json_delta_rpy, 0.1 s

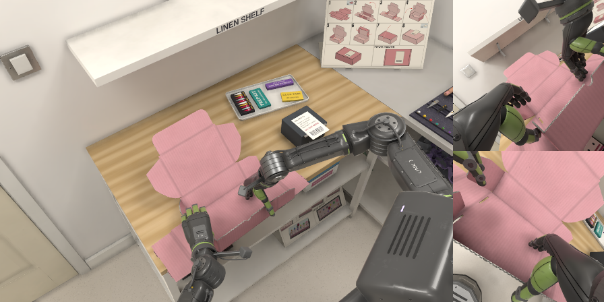R 502 -66 816, -31 -2 -95, 95 5 -31, 96, tips 15 -11 123, 21 104 125, 3 107 126, -13 107 122, -28 104 102. L 528 125 852, 49 -19 -85, -80 30 -52, 59, tips 14 -9 124, 21 -83 125, 4 -83 125, -13 -83 122, -27 -85 109. Base. Camera 3 340 1846, 55 -33 -77, -57 -82 -6

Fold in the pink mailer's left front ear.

{"right": {"position": {"x": 0.4, "y": 0.3, "z": -0.2}, "grip": 0.89, "middle": {"middle_x": 0.9, "middle_y": -1.5, "middle_z": -1.0}}, "left": {"position": {"x": -3.0, "y": -16.5, "z": -1.5}, "rotation": {"roll": 2.2, "pitch": 4.3, "yaw": -2.8}, "grip": 0.59}, "base": {"forward": -0.1, "left": 0.2, "turn_left": 0.1}}
